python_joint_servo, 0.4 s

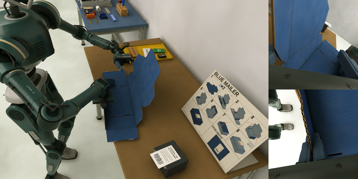R joints 62 37 -84 100 -104 70 -41, 420 -85 887, -5 28 -96, 98 21 1, 3. L joints 27 45 -40 94 -60 28 -54, 546 129 1004, 53 -83 -18, -77 -56 30, 110. Torso joints 478. Base. Camera 601 -931 1763, -1 75 -66, 100 6 4
right.servo_j([1.082, 0.646, -1.472, 1.743, -1.812, 1.216, -0.723])
right.gripper.move(0.003)
left.servo_j([0.478, 0.785, -0.703, 1.640, -1.050, 0.495, -0.935])
left.gripper.move(0.110)
torso.move(0.478)
base.move(0.000, 0.000, 0.000)

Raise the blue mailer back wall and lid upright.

right.servo_j([1.060, 0.629, -1.482, 1.811, -1.905, 1.223, -0.453])
right.gripper.move(0.000)
left.servo_j([0.434, 0.675, -0.619, 1.556, -1.042, 0.728, -1.399])
